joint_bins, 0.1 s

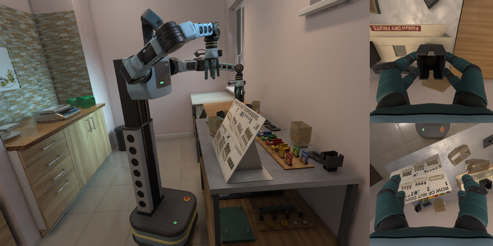R joints 117 20 -90 94 116 -97 -14, 412 -17 410, 0 0 -100, 0 100 0, 112, tips 19 -66 131, 19 66 131, -19 66 131, -19 -66 131. L joints 91 67 -102 61 -84 79 103, 504 538 186, 1 0 -100, -33 94 0, 43, tips 19 29 130, 19 -30 131, -19 -30 131, -19 30 131. Torso joints 756. Base. Camera 627 -1050 494, -34 89 -30, 94 33 -9

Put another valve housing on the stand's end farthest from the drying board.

128 128 128 128 128 128 128 255 128 128 128 128 128 128 128 128 128 128 128 128 128 128 128 128 128 128 128 65 128 128 128 128 128 128 128 128 128 128 128 128 128 128 128 128
